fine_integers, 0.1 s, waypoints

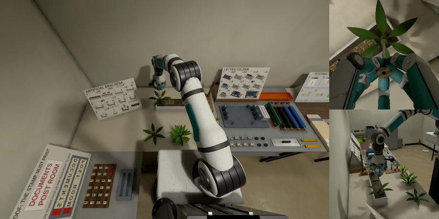R 714 229 282, 0 0 -100, 100 0 0, 16, tips 0 -16 146, 14 -5 146, 9 13 146, -10 13 146, -15 -5 146. Base. Head 0 57. Camera 14 189 1048, 54 0 -84, 0 -100 0
71374,22947,28171,-22207,-22192,21,1577,0,-1551,14597,1437,-464,14556,916,1294,14561,-986,1296,14565,-1458,-463,14582,0,0,0,-8,10004

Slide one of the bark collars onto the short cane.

71350,22937,27384,-22306,-22002,46,146,0,-695,14087,341,-10,13941,404,292,13958,-399,246,13892,-454,-110,14053,-12,-3,4,23,10002
